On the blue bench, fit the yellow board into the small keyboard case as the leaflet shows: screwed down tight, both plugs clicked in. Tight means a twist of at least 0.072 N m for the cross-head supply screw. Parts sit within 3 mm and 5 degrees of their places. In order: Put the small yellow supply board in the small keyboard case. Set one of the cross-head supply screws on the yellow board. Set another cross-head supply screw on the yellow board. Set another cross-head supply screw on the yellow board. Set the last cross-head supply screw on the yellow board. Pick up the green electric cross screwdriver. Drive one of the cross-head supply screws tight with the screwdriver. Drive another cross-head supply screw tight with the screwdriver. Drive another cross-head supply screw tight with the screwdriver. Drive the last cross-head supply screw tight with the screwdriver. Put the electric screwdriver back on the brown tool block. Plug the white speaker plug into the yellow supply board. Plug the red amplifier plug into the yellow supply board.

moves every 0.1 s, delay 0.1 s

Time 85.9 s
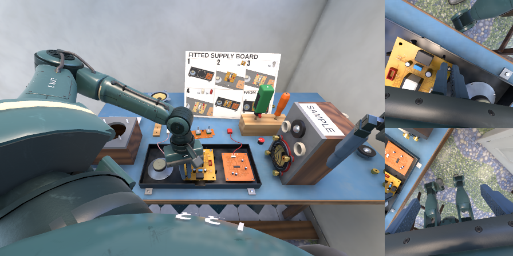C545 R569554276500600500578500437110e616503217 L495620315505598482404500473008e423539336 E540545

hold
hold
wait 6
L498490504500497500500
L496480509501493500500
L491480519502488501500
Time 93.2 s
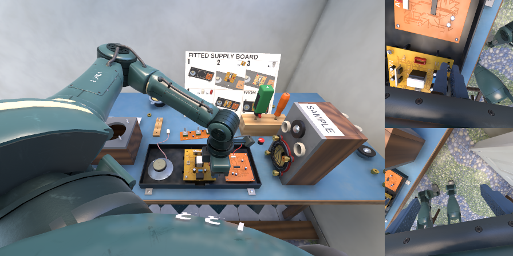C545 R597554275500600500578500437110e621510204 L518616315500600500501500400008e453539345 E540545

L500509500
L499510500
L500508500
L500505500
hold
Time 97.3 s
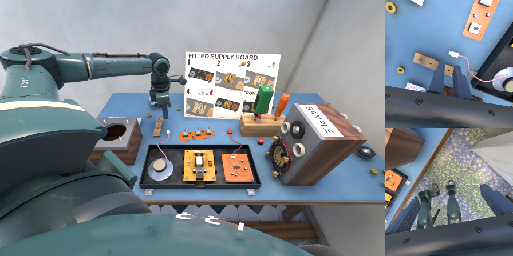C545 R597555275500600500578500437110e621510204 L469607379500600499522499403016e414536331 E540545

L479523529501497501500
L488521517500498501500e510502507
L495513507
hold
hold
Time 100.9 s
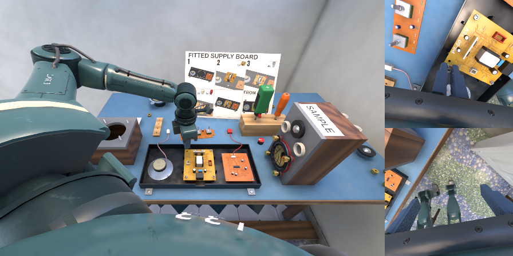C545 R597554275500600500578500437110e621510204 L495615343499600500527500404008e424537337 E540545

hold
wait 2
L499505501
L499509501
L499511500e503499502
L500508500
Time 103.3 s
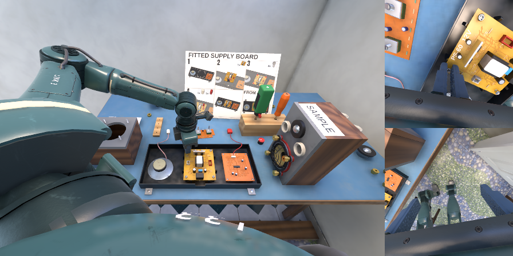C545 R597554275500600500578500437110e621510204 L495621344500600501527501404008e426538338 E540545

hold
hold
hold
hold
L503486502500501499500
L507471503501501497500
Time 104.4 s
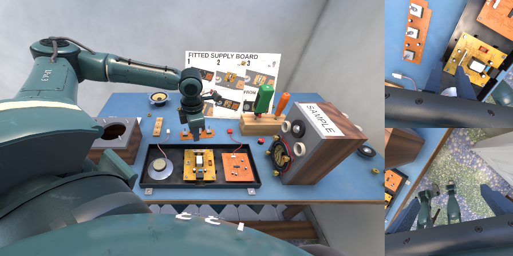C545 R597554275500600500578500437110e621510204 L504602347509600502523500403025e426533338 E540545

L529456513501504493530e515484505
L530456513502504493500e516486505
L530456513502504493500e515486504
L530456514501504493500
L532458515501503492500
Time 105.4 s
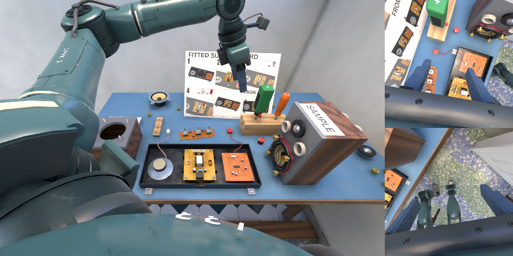C545 R597554275500600500578500437110e621510204 L539560363535594503508500400064e449520343 E540545

L550501522501504492500e543501501
L550506522500503492500
L547509521500503493500
L535513516501502495500
L520515509501501496500
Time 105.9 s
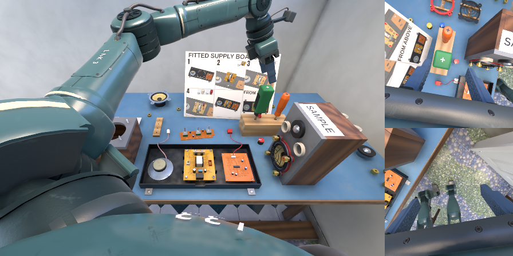C545 R597554275500600500578500437110e621510204 L565560375547588500501499400064e472523343 E540545

L508510505
hold
L500501500
hold
L500503500
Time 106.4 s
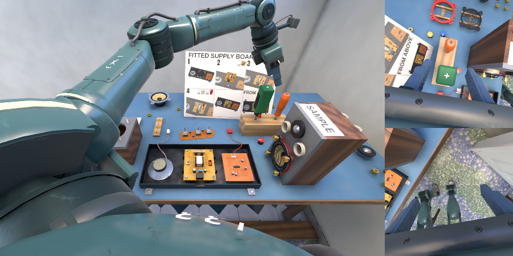C545 R597554275500600500578500437110e621510204 L571564377550586500500500400064e477526343 E540545

L500512499
L501524498500499500500
L500535499e496512502
L500539500
L500536500
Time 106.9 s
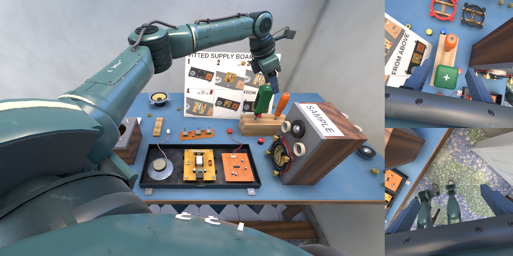C545 R597554275500600500578500437110e621510204 L571573377550587501501500400064e476530343 E540545

L500530500
L500523500
L500518500
L500511499
hold
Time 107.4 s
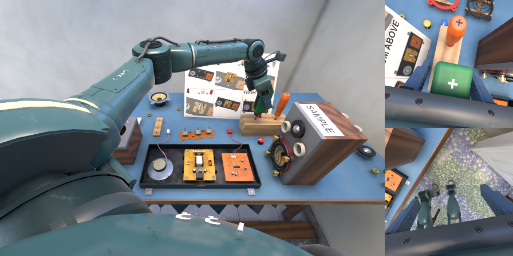C545 R597554275500600500578500437110e621510204 L571588377550587500501500400064e476537344 E540545

L500500500
L500500500500500500460
L500500500500500500460
L500500500500500500460
L500500500500500500460
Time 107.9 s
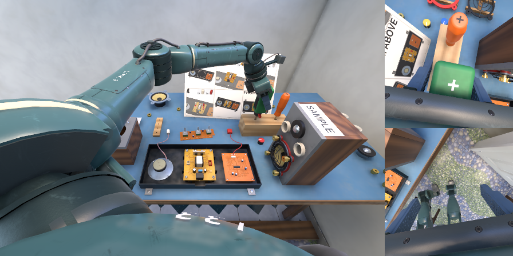C545 R597554275500600500578500437110e621510204 L571589377550586501501500400053e476537344 E540545

L500500500500500500460
L500500499500500500490
L500500499499500500490
L500500499499500500490
hold
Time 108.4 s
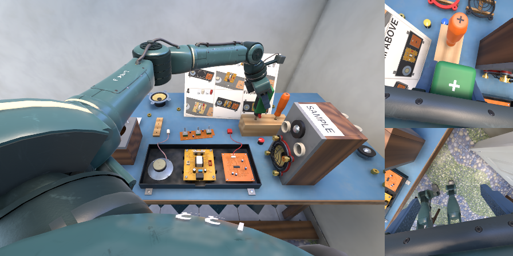C545 R597554275500600500578500437110e621510204 L571589377550586501501500400042e476537344 E540545

hold
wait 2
L500486499
L500471499
L501459500e500479499
L499458500
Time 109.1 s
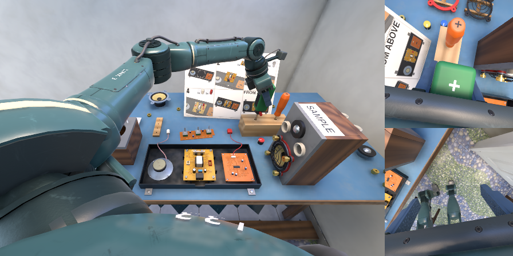C545 R597554275500600500578500437110e621510204 L571584377550586500501500400042e476535343 E540545

L497462498500504500500
L493470495500509500500
L486482490500514500500
L480492486500517500500
L477499484500519500500
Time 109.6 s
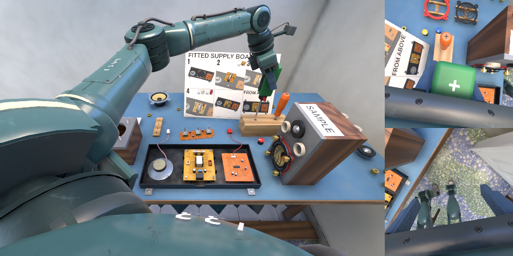C545 R597554275500600500578500437110e621510204 L568567374550586494490500401042e474528344 E540545

L477501483500520500500
L477503483500520500500e483502502
L477503483500520500500
L477503483500519500500
L476503483500519500500
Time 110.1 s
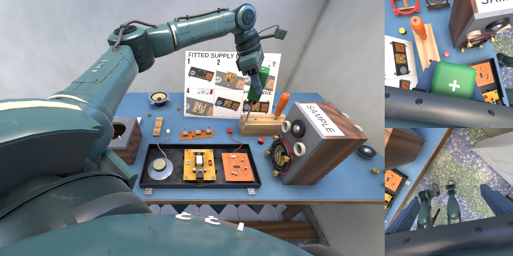C545 R597554275500600500578500437110e621510204 L556568366545586478455500411042e464530345 E540545

L476503484500519500500
L476503484499520501500
L476503484499520501500
L476504484500519500500
L476504484500519500500e489502500
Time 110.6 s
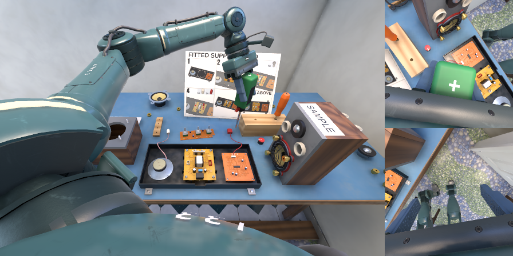C545 R597554275500600500578500437110e621510204 L544570357534586463427500432042e458533345 E540545

L476503484500519500500e488499499
L476503485500519500500
L476503485500520500500
L476503485499520500500
L476504485499519500500
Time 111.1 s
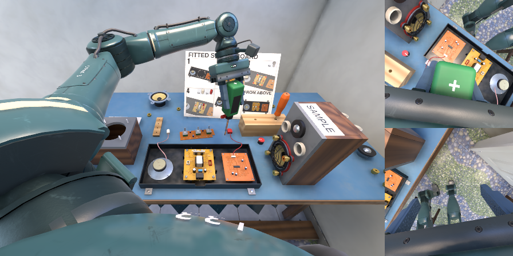C545 R597554275500600500578500437110e621510204 L531572348520587454408501462042e451534345 E540545

L476505485500519500500
L477505486500519500500
L482508489500515500500
L488510493500510500500
L494507497500505501500
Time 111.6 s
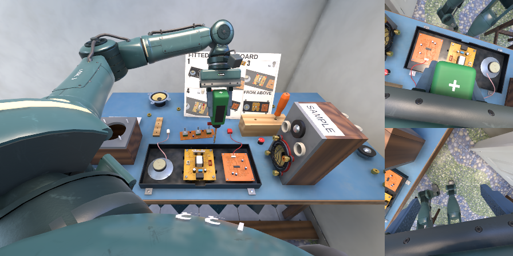C545 R597554275500600500578500437110e621510204 L519576341504586450400501494042e447536344 E540545

hold
L500499500500500500500
hold
L500500500
L500506499e499499500
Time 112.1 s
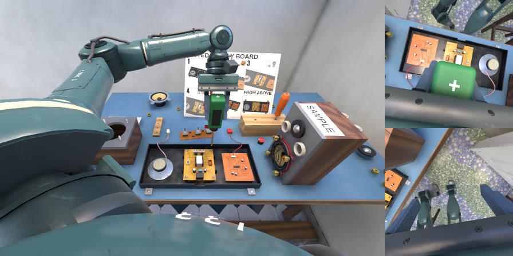C545 R597554275500600500578500437110e621510204 L518578340501586450400500499042e446537344 E540545

L500513499e500502500
L499514499e500504500
L499512500e500504500
L500509500e500502500
L500507500
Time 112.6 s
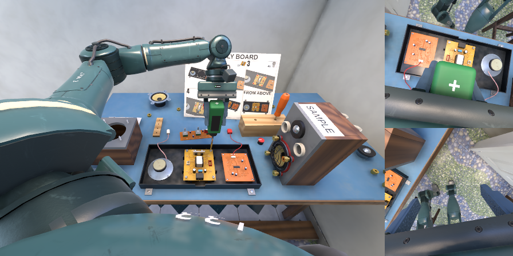C545 R597554275500600500578500437110e621510204 L518584340501586449400500499042e446539344 E540545

hold
L500507500
hold
hold
L500507500
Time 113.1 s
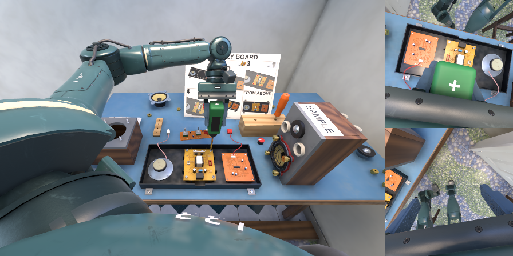C545 R597554275500600500578500437110e621510204 L518584340501586450400500498042e446538344 E540545

hold
L500507500
hold
L500507500
hold
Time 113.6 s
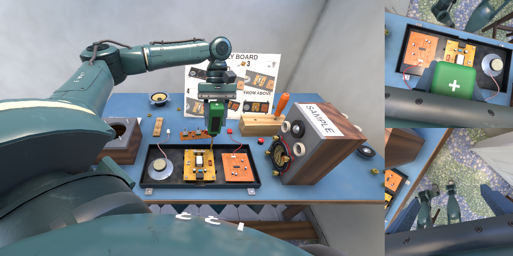C545 R597554275500600500578500437110e621510204 L518584340501586450400500498042e446539345 E540545

L500507500
hold
L500507500
hold
L500507500
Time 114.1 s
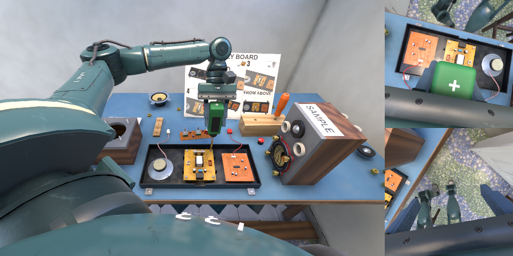C545 R597554275500600500578500437110e621510204 L518584340501586449400500498042e446539345 E540545

L500507500
hold
L500507500
hold
L500507500
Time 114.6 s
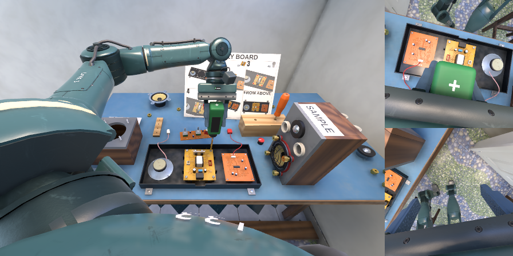C545 R597554275500600500578500437110e621510204 L518585340501586449400500498042e446539345 E540545

hold
hold
hold
hold
hold
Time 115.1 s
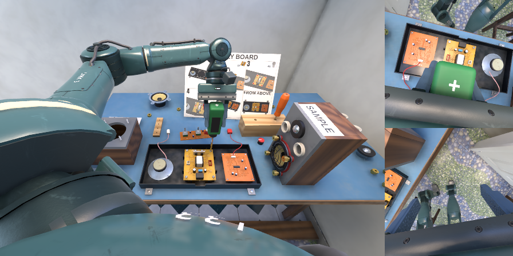C545 R597554275500600500578500437110e621510204 L518585340501586449400500498042e446539344 E540545

hold
hold
hold
hold
hold
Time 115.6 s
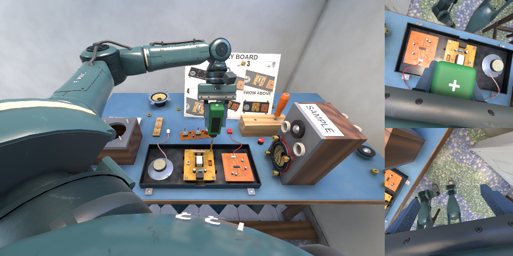C545 R597554275500600500578500437110e621510204 L518585340501586450400500497042e446539344 E540545

hold
hold
L499493500
L496480500
L483467500
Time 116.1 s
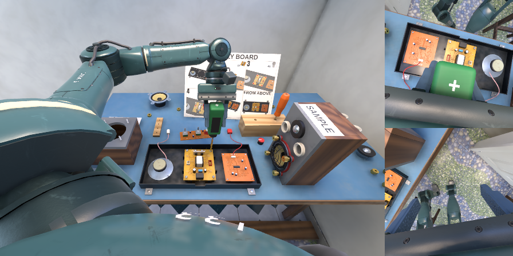C545 R597554275500600500578500437110e621510204 L518585340502586449400500497042e446539344 E540545

L466458500
L454476499
L454501501
L464513501
L477516499
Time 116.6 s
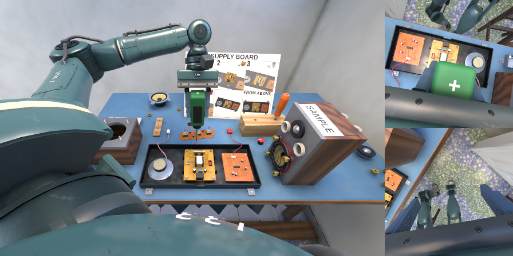C545 R597554275500600500578500437110e621510204 L501575340501586450400501498042e431536340 E540545

L489511499
hold
hold
hold
L500506500
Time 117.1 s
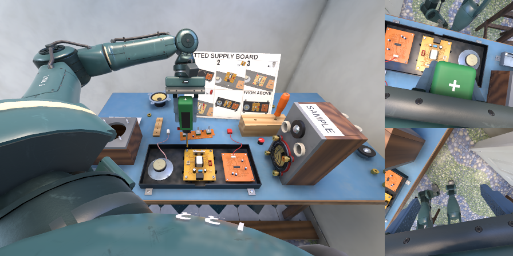C545 R597554275500600500578500437110e621510204 L495580339501586450400500498042e425537337 E540545

L500512501
L499514501e499499500
L499511500
L500508500
L500509500
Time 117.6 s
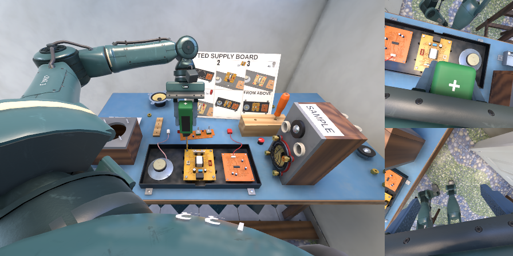C545 R597554275500600500578500437110e621510205 L495584340501586450400500498042e425537338 E540545

hold
hold
hold
L500509500
hold
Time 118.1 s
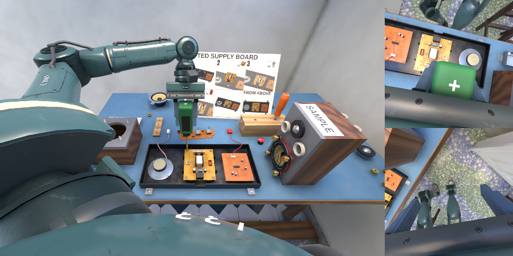C545 R597554275500600500578500437110e621510205 L495584340501586449400500498042e426537338 E540545

L500509500
hold
hold
L500509500
hold
